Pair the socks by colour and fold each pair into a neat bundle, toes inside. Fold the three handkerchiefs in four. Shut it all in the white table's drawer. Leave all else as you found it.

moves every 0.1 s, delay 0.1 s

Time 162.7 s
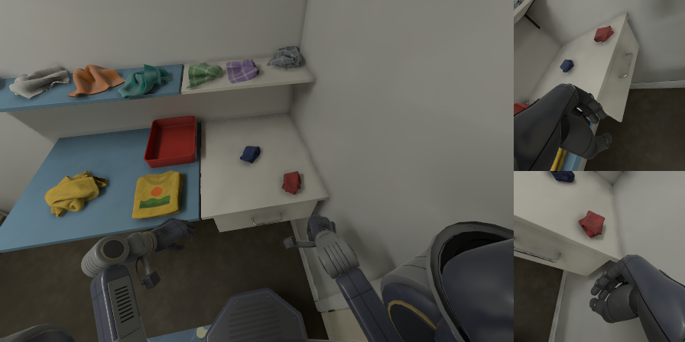C552 R547666307501600504517496598003t515538624i521556625m504555625r487556622l472558609e571617206 L444661300506600507436509424023t515472624i521434625m504434625r488434621l472432609e454633214 E490552

R483507505505496499500i500506500l500506500
R478509507506494499500
R475511509507493500500
R473513510508493500500
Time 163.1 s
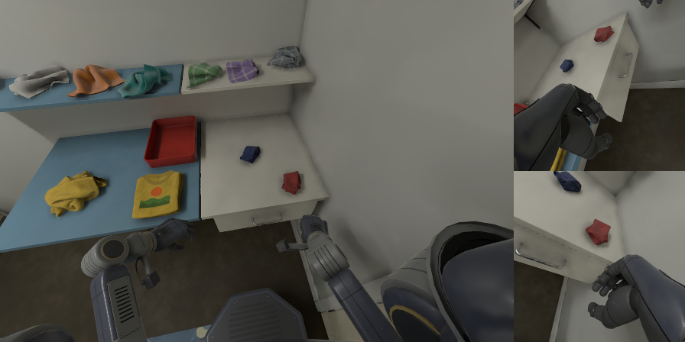C552 R542668309501600509512491599017t514531624i521563625m504563625r487563622l472565609e572618208 L444661300506600507436509424023t515472624i521434625m504434625r488434621l472432609e454633214 E490552

R474515511509493499500
R475517511509492499500
R475518511508492500500
R477518512507494501500
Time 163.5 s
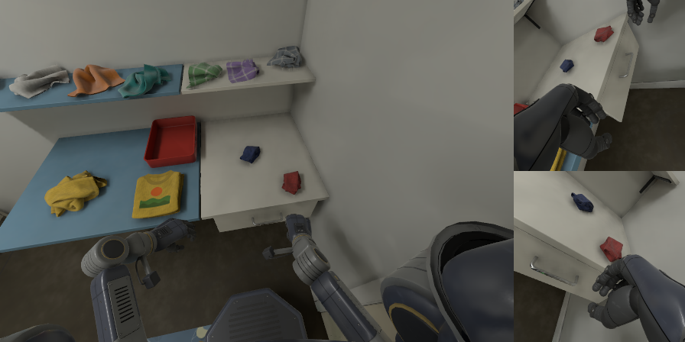C552 R529674316500597523499477597018t515530624i521563625m504563625r487564622l472566609e569621211 L444661300506600507436509424023t515472624i521434625m504434625r488434621l472432609e454633214 E490552

R479519513507495501500
R480521513508494501500
R482521513507494501500
R484520512506495501500
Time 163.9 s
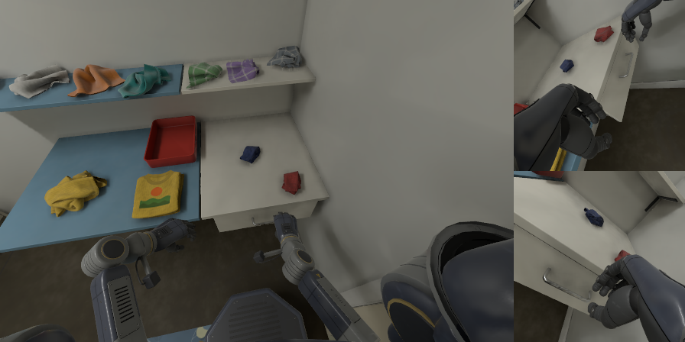C552 R520683322497594534491466594018t515530624i521563625m504563625r487564622l472566609e564625216 L444661300506600507436509424023t515472624i521434625m504434625r488434621l472432609e454633214 E490552

R486517510506496501500
R489515507504497500500
R493510504502498500500
hold
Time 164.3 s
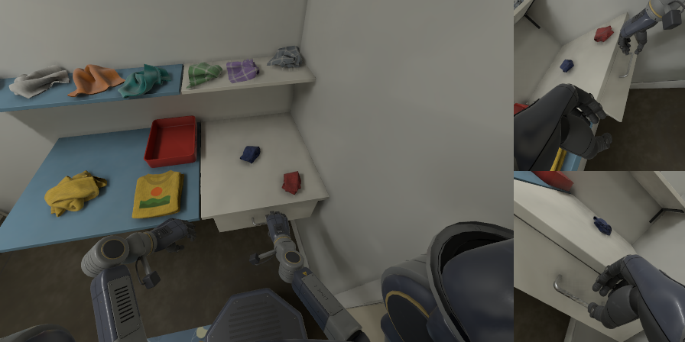C552 R515690327494591540485459590018t515530624i521563625m504563625r487564622l472566609e560628220 L444661300506600507436509424023t515472624i521434625m504434625r488434621l472432609e454633214 E490552

hold
hold
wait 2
R500501501
R500501501501500500500
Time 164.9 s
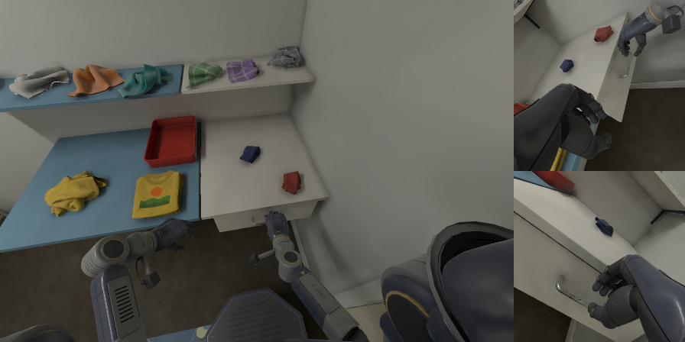C552 R514691328493591541484458589018t515530624i521563625m504563625r487564622l472566609e559629221 L444661300506600507436509424023t515472624i521434625m504434625r488434621l472432609e454633214 E490552

hold
hold
hold
R499501500
R498503502
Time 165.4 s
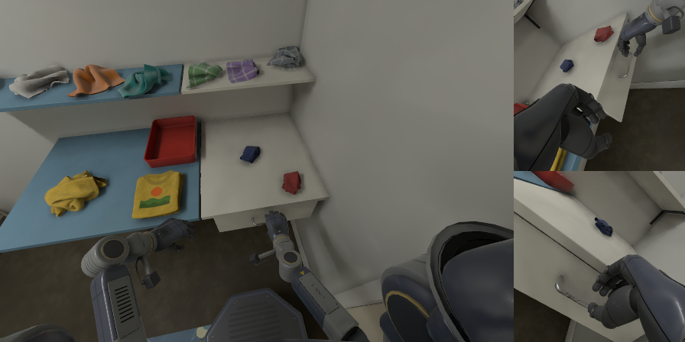C552 R514691328493590542485457589018t515530624i521563625m504563625r487564622l472566609e559629221 L444661300506600507436509424023t515472624i521434625m504434625r488434621l472432609e454633214 E490552

R498505503
R498505502
R498505501
R498505502
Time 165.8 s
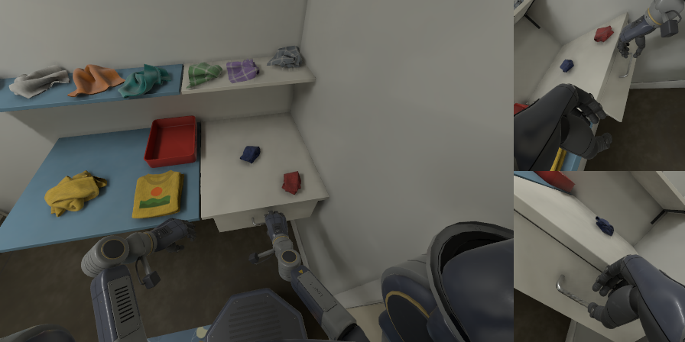C552 R513693329493590542485457589018t515530624i521563625m504563625r487564622l472566609e559629223 L444661300506600507436509424023t515472624i521434625m504434625r488434621l472432609e454633214 E490552

R498505502
R498505502
R499505502
R499505502
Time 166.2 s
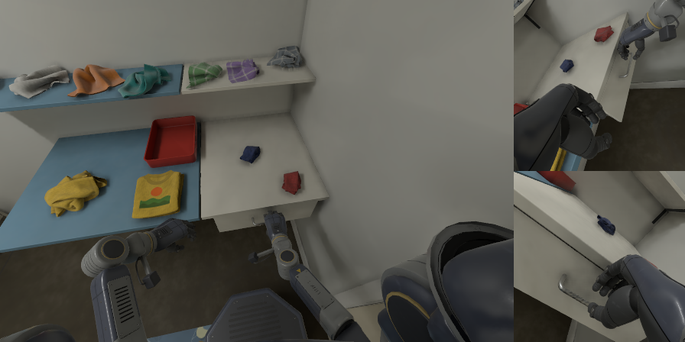C552 R513695330493590542484457589018t515530624i521563625m504563625r487564622l472566609e559630224 L444661300506600507436509424023t515472624i521434625m504434625r488434621l472432609e454633214 E490552

R498505502
R498505502
R498504503
R498505502
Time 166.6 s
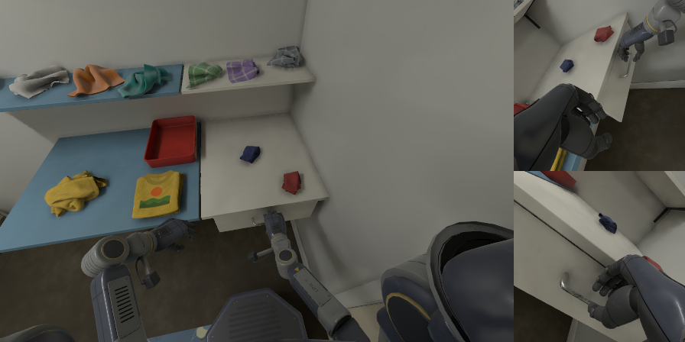C552 R513697331493590542484457589018t515530624i521563625m504563625r487564622l472566609e558631226 L444661300506600507436509424023t515472624i521434625m504434625r488434621l472432609e454633214 E490552

R499505502
R499504502
R498505502
R498505502
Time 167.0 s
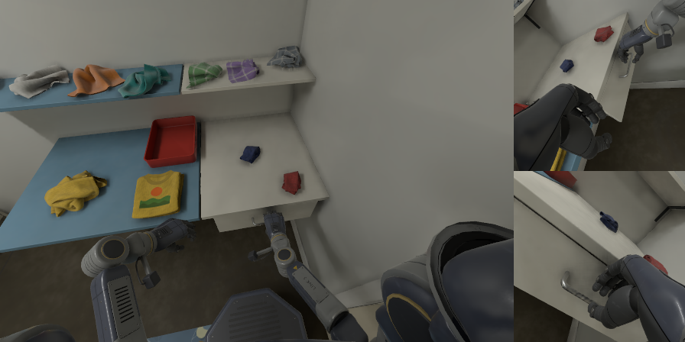C552 R513699332493590542485457589018t515530624i521563625m504563625r487564622l472566609e558632228 L444661300506600507436509424023t515472624i521434625m504434625r488434621l472432609e454633214 E490552

R499505502
R499505502
R498505502
R498505502
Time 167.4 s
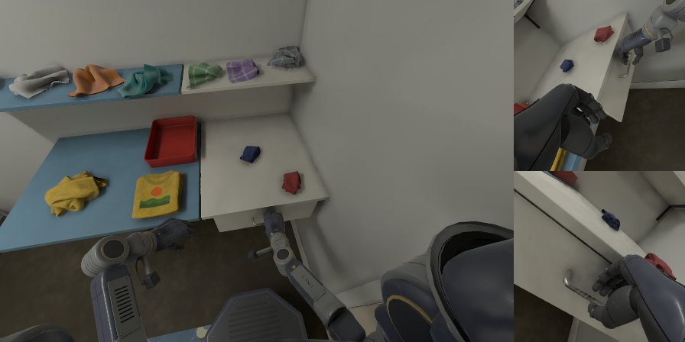C552 R512702333493591542484457589018t515530624i521563625m504563625r487564622l472566609e558632230 L444661300506600507436509424023t515472624i521434625m504434625r488434621l472432609e454633214 E490552

R499505502
R499504502
R498504502
R498505503
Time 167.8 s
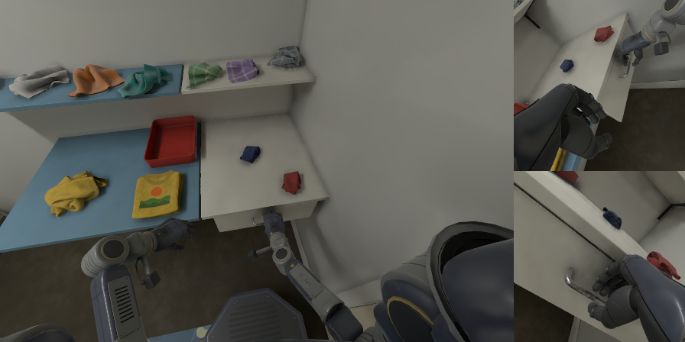C552 R512704335493591542484457589018t515530624i521563625m504563625r487564622l472566609e558633232 L444661300506600507436509424023t515472624i521434625m504434625r488434621l472432609e454633214 E490552

R498505502
R498505501
R499503501
hold
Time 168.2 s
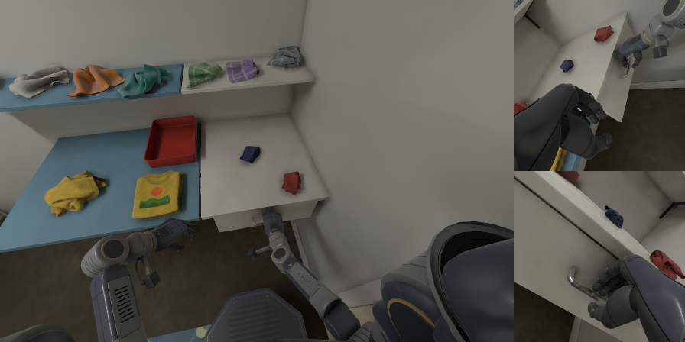C552 R512706336493590542484457589018t515530624i521563625m504563625r487564622l472566609e557633234 L444661300506600507436509424023t515472624i521434625m504434625r488434621l472432609e454633214 E490552

hold
Rt500504500i500496500m500496500r500495500l500495500
hold
Rt500504500i500496500m500496500r500494500l500494500
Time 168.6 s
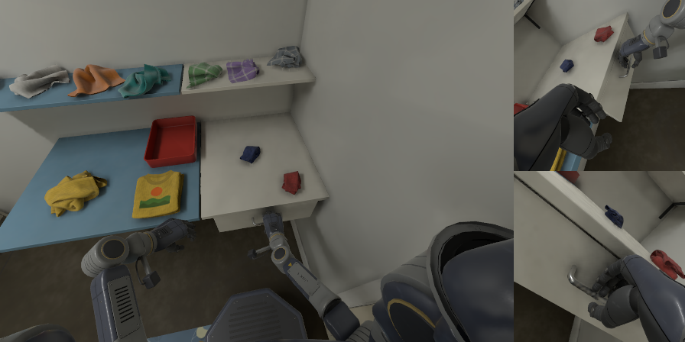C552 R512706336493590542484457589015t515532624i521561625m504561625r487561622l472564609e557633235 L444661300506600507436509424023t515472624i521434625m504434625r488434621l472432609e454633214 E490552

Rt500504500i500496500m500496500r500494500l500494500
Ri500496500m500496500r500494500l500494500
Rt500503500i500495500m500496500r501499499l501494500
R499500499t500499500i500495500m500500501
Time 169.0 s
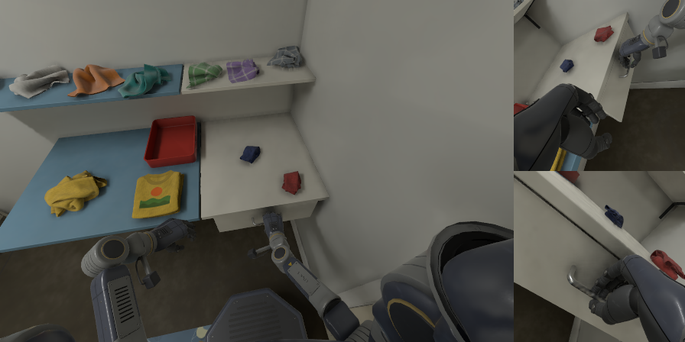C552 R512706336493590542484457589006t515535624i521557625m504556625r487557623l472556609e557633235 L444661300506600507436509424023t515472624i521434625m504434625r488434621l472432609e454633214 E490552

Ri500495500m500501500
Rt502513496i500494497m500496498r500498499l500498500
Rt503528488i499486493m500491496r500497499
Rt506539479i498479489m501488494r500495498
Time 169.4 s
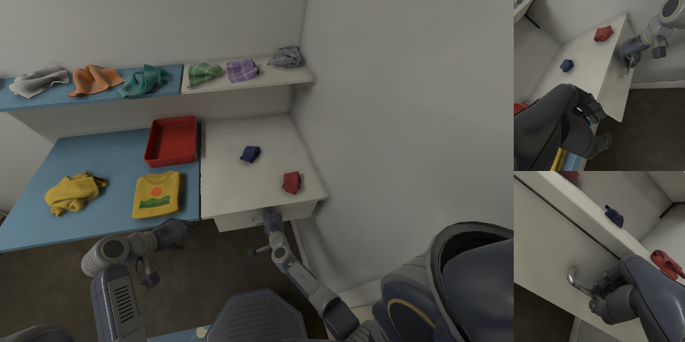C552 R512707336493591542484458589003t515537624i521554626m504556625r488557621l473553609e557633235 L444661300506600507436509424023t515472624i521434625m504434625r488434621l472432609e454633214 E490552

Rr501494498l501498499
Rt505536480l501496498
Rm500490495
Rr500494498
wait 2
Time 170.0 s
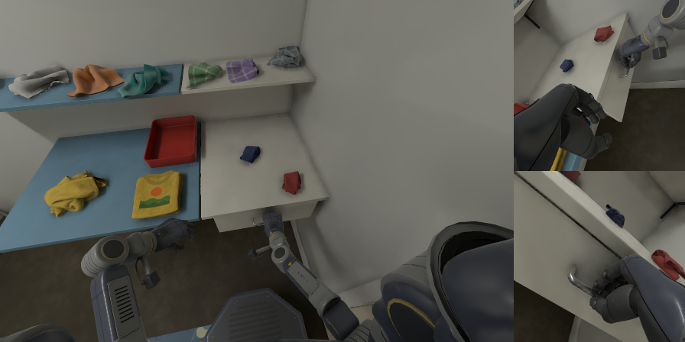C553 R512707336493591542484458589000t515540623i522553625m504553625r488556621l472553609e557634235 L444661300506600507436509424023t515472624i521434625m504434625r488434621l472432609e454633213 E490552

hold
hold
Rr501494497l502496499
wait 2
R499497494
R500497490
R501497484
R502497480
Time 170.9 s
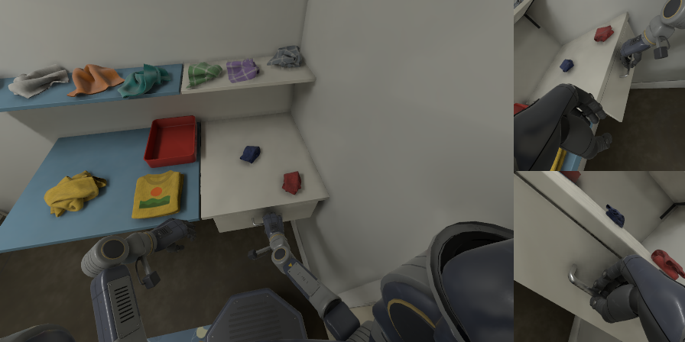C553 R512707335493591542484458589000t515540623i522553625m504553625r487556621l473554610e557633234 L444661300506600507436509424023t515472624i521434625m504434625r488434621l472432609e454633213 E490552

R502497478
R502497477
R502497476t504534481l502495498
R502497476
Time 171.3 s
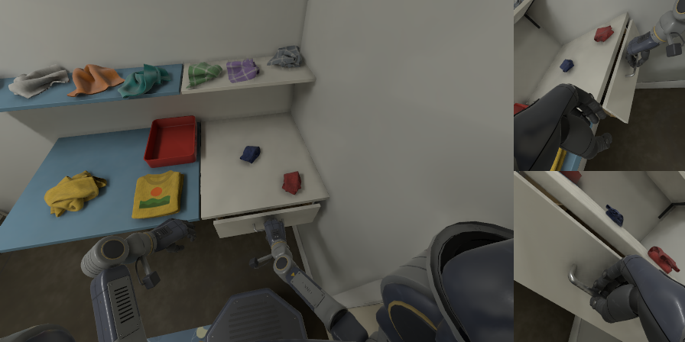C553 R513707328493591542484458589000t515540623i522553625m504553625r487556621l473554610e560632229 L444661300506600507436509424023t515472624i521434625m504434625r488434621l472432609e454633213 E490552

R502497476
R502497475
R502497475
R502497476
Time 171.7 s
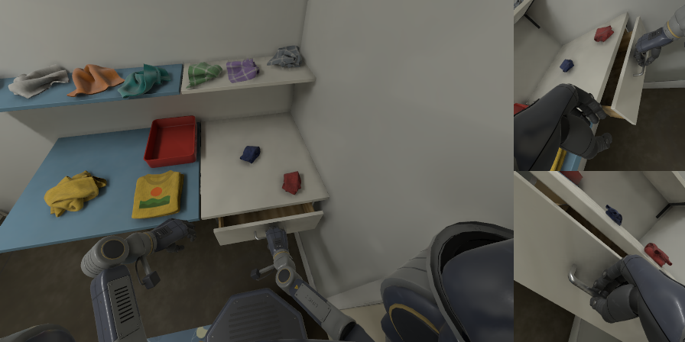C553 R515707319493591542484458589000t515540623i522553625m504553625r487556621l473554610e564629224 L444661300506600507436509424023t515472624i521434625m504434625r488434621l472432609e454633213 E490552

R502497476
R502497475
R502497475500501501500
R502497476
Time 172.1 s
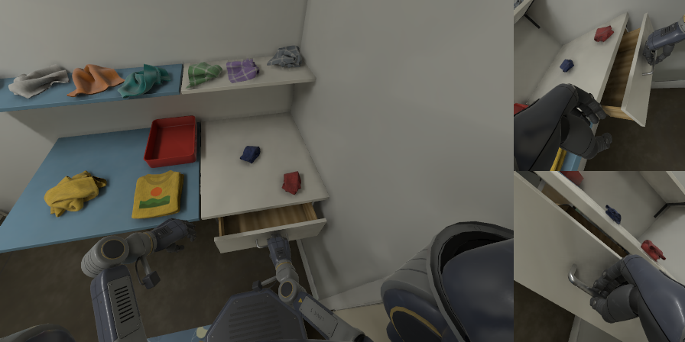C553 R516707312493591542484458589000t515540623i522553625m504553625r487556621l473554610e568627220 L444661300506600507436509424023t515472624i521434625m504434625r488434621l472432609e454633213 E490552

R502497476
R502496476499501501500e507490487
R502496475e507490487
R502497475500501501500e509491489
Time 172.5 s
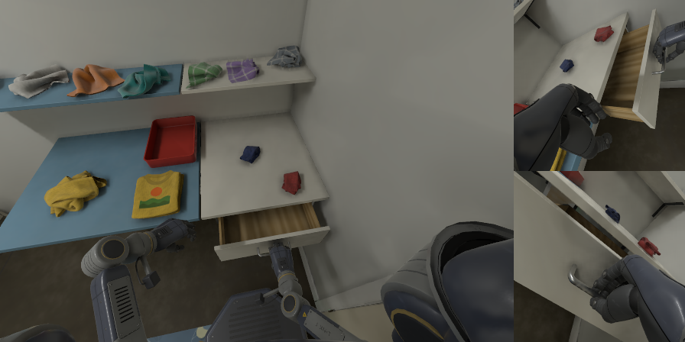C553 R517707303493591542484458589000t515540623i522553625m504553625r487556621l473554610e571624216 L444661300506600507436509424023t515472624i521434625m504434625r488434621l472432609e454632213 E490552

R502497475
R501496476
R501496477t503534481r501492497l503494498
R501496479
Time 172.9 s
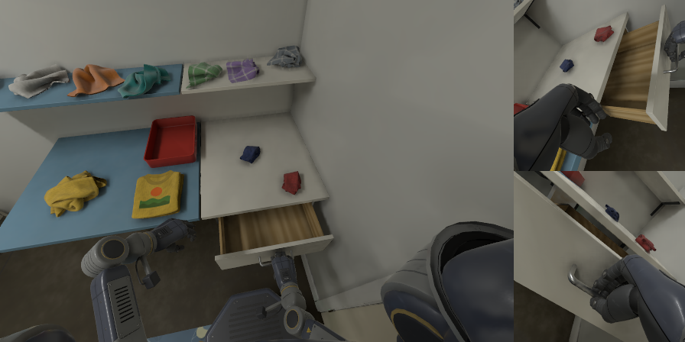C553 R519707294493591541484458589000t515540623i522553625m504553625r487556621l472554610e573621213 L444661300506600507436509424023t515472624i521434625m504434625r488434621l472432609e454633213 E490552

R500496481
R500496485
R499496489
hold
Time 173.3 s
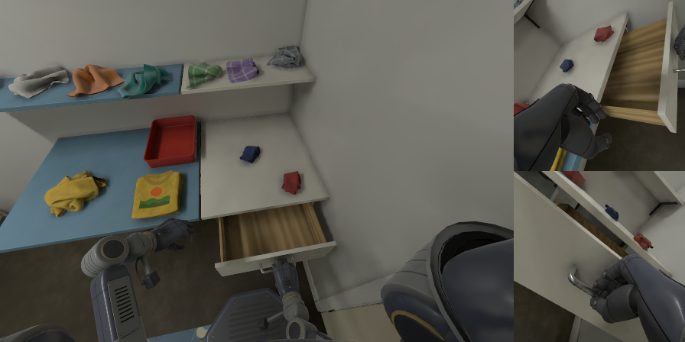C553 R520707288493591541484458589000t515540623i522553625m504553625r487556622l472553610e575619212 L444661300506600507436509424023t515472624i521434625m504434625r488434621l472432609e454633213 E490552

hold
hold
R498496494
R499496492i497481491r502491496l504494497
R499496490
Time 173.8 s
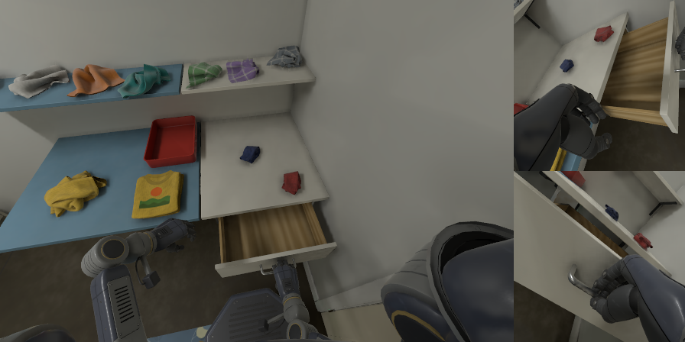C553 R520707287493591541484458589000t515540623i522553625m504553625r487556622l472553610e576619212 L444661300506600507436509424023t515472624i521434625m504434625r488434621l472432609e453633213 E490552

R499496489
R499496489i497481490r501492496l503495498
R499496489
R499496489
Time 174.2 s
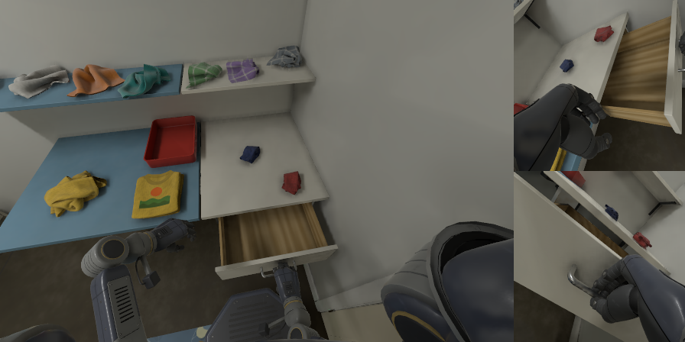C553 R520707285493591541484458589000t515540623i521553625m504553625r488556621l473553609e576619211 L444661300506600507436509424023t515472624i521434625m504434625r488434621l472432609e453633213 E490552

R499496489i500482491l504496498
R499496489
R500496489
R500496489
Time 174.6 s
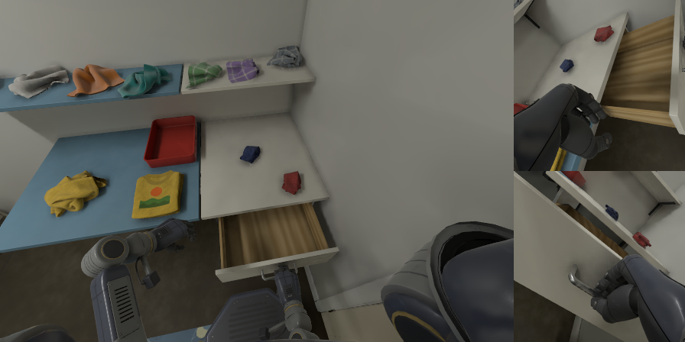C553 R521707283493591541484458589000t514540623i518554625m504553625r488556621l473554609e577618211 L444661300506600507436509424023t515472624i521434625m504434625r488434621l472432609e454633213 E490552

R500496489i502482492m501490494l502497498
R500496489
R500496489
R500496489l501497499e502494494
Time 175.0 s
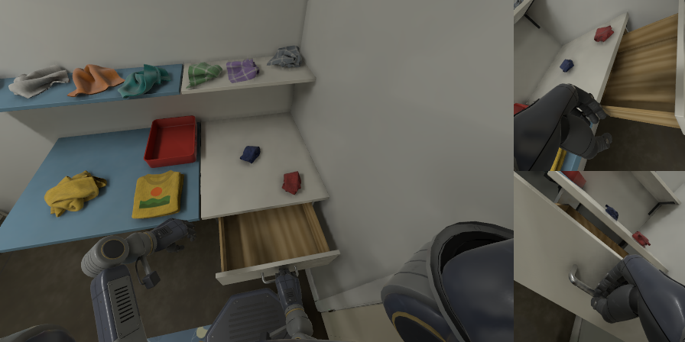C553 R521707280493591541484458589000t514540623i516554625m504553625r488557621l473554609e578617210 L444661300506600507436509424023t515472624i521434625m504434625r488434621l472432609e454633213 E490552

R500496489
R500496489
R500496489
R500496489
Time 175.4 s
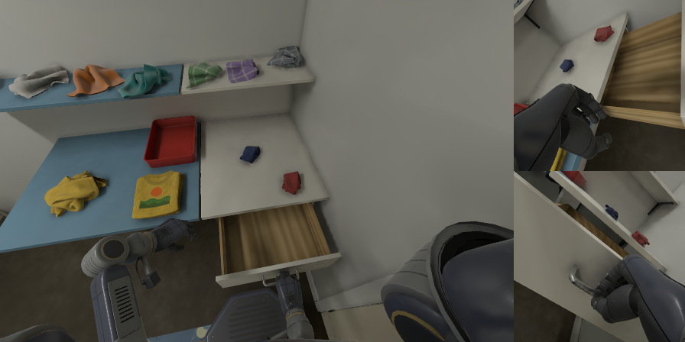C553 R522707277493591541484458589000t514540623i516554625m504553625r488557621l473554609e578617209 L444661300506600507436509424023t515472624i521434625m504434625r488434621l472432609e454633213 E490552

R500496489t505533482l500496499
R500496489
R500496489
R500496489l499496499
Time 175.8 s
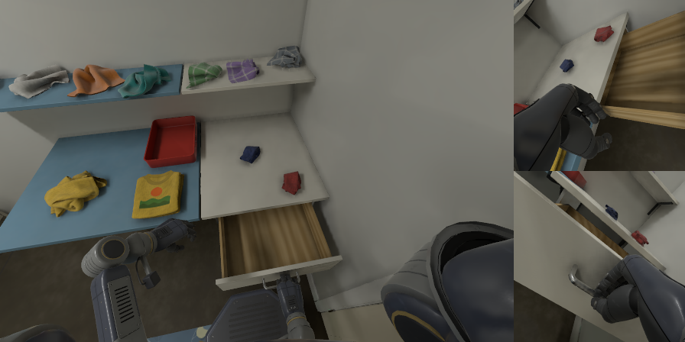C553 R522707275493591541484458589000t514540623i516554625m504553625r488557621l473554609e578616209 L444661300506600507436509424023t515472624i521434625m504434625r488434621l472432609e454633213 E490552

R500496489
R500496489
R500496489l498495499
R500496489
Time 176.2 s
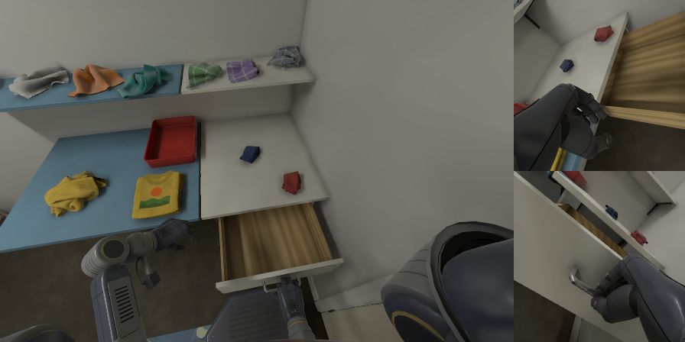C553 R522707272493591541484458589000t514540623i517554625m504553625r488557621l473554609e579615209 L444661300506600507436509424023t515472624i521434625m504434625r488434621l472432609e454633213 E490552

R500496488
R500496488i503481491l498494498
R500496489
R500496489
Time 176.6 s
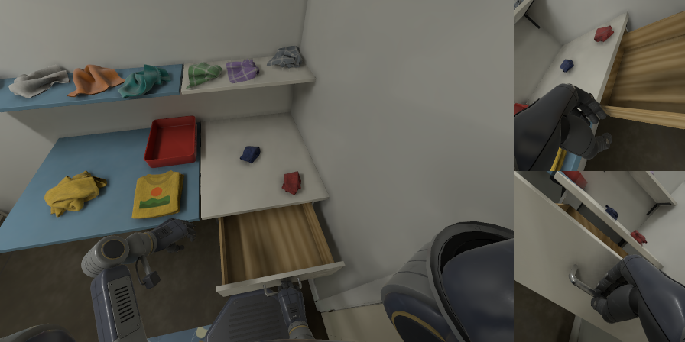C553 R523707270493591541484458589000t514540623i519553625m504553625r488556621l473554610e579615208 L444661300506600507436509424023t515472624i521434625m504434625r488434621l472432609e454633213 E490552

R500496489i500483492r500492496l497494498
R499496490
R499496492i498485493l496495499
Rt505534482i496487494
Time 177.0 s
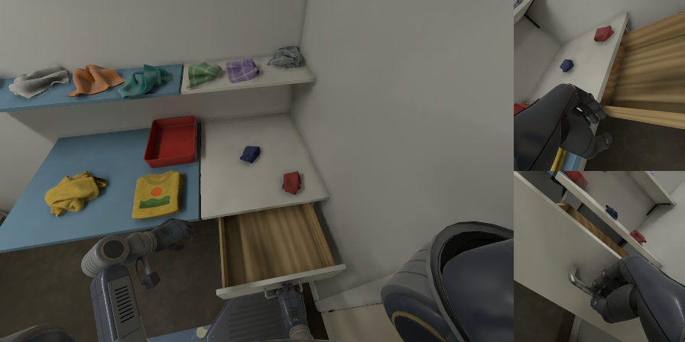C553 R523707268493591541484458589000t514540623i524553625m504553625r488556621l473554610e580614208 L444661300506600507436509424023t515472624i521434625m504434625r488434621l472432609e454633213 E490552

hold
Rt506533482i500483493
Rt504525489i499488495m501493496r501494497l499497499
Rt501507498i499497499m500498499r500498499l500499500
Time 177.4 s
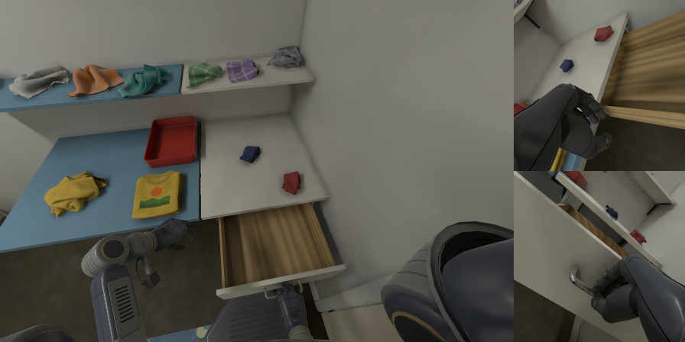C553 R523707268493591541484458589000t514540623i521553625m504553625r487556621l472554610e580614208 L444661300506600507436509424023t515472624i521434625m504434625r488434621l472432609e454633213 E490552

R498496496t500499500i501501500m500501500r500501500l500501500
Rt500498500i500502500m500502500r500502500l499504500
R498497498t500497499i500502499m500503499r500503500l499504500
Rt500497499i500503499m500504499r500504499l501504499
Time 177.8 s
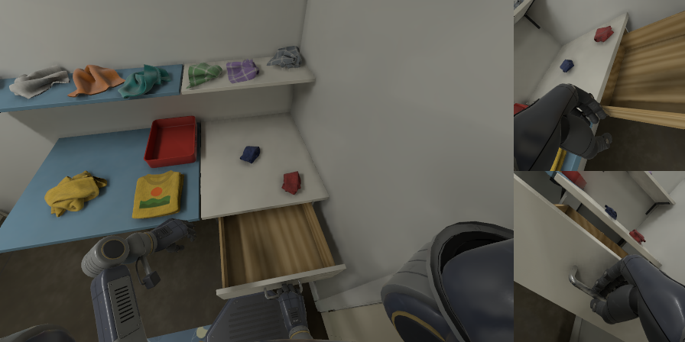C552 R523707267493591541485458589006t513537624i520557626m504557626r487559622l472557610e580614208 L444661300506600507436509424023t515472624i521434625m504434625r488434621l472432609e454633214 E490552

R498498498t501495500i500505499m500505499r500505500l501507499
R499493496t502495501i500505500m500505500r500502500l501505499
R500488493t501497501m500502500l500505500e506489491
R500481492499500500500t501499501i500501501
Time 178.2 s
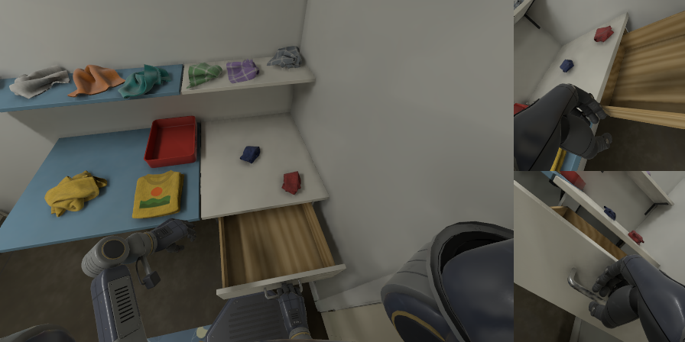C552 R523704266493591541485458590016t514532624i520562625m504563625r487563621l473563609e580613207 L444662300506600507436509424023t515472624i521434625m504434625r488434621l472432609e454633214 E490552

R501475493497500500500
R502470495494500499500
R502466497492500498500e508468478
R502466498491500498500e503466477
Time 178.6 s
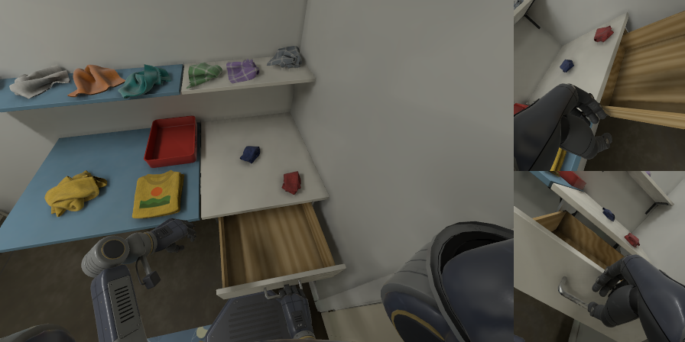C552 R524692264493593535485464592016t515531624i520563626m504562625r487563621l473565609e584604200 L444661301506600507436509424023t515472624i521434625m504434625r488434621l472432609e454633214 E490552

R502468500492500498500e506471485
R502471505494497499500e514478496
R502475509495495499500e519484503
R503476516495494499500e521491510
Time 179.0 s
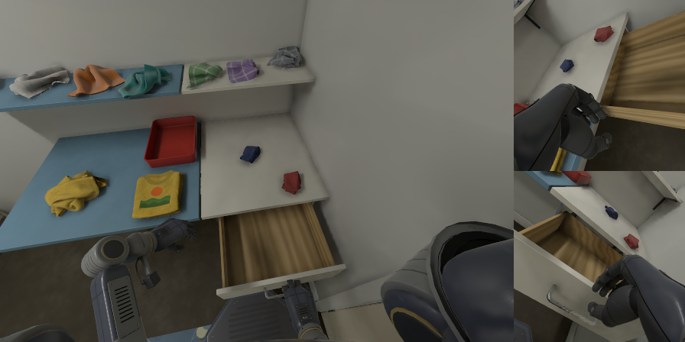C552 R523675266495597524481476595016t515531624i520562626m504562625r487563621l473565609e584588195 L442658302506600507436509424023t515472624i521434625m504434625r488434621l472432609e452629215 E490552

R503477523496493498500e522497515
R502478529496493498500e520503518
R501480533496493499500e522510526
R502500501500501500500
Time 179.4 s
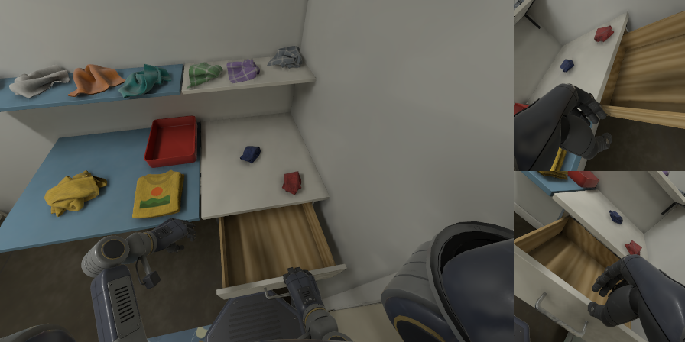C552 R525668271495598519474480595016t515531624i520562626m504562625r487563621l473565609e591587198 L442658302506600507436509424023t515472624i521434625m504434625r488434621l472432609e453629215 E490552

hold
hold
hold
hold
R497501505499501499500
